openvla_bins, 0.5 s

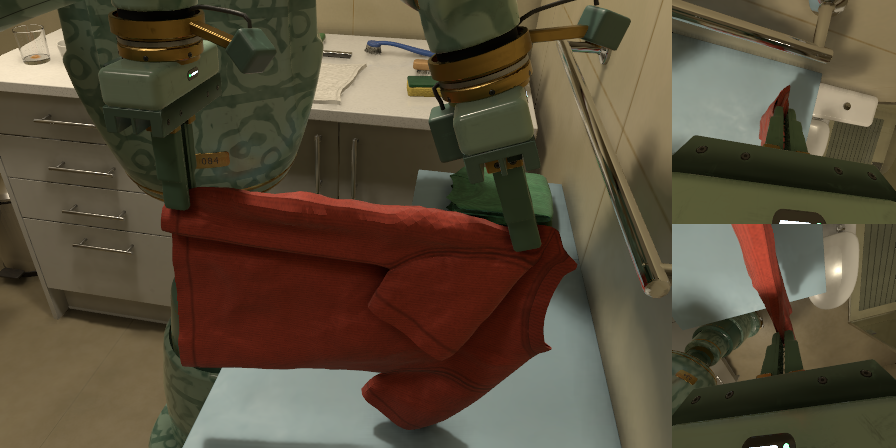R -138 -29 507, -2 87 50, -22 48 -85, 4. L 149 5 455, 35 85 39, -21 48 -85, 4. Base. Camera 539, 0 -83 -56

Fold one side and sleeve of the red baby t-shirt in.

129 137 141 112 126 131 0 129 137 141 109 126 133 0 128 128 128
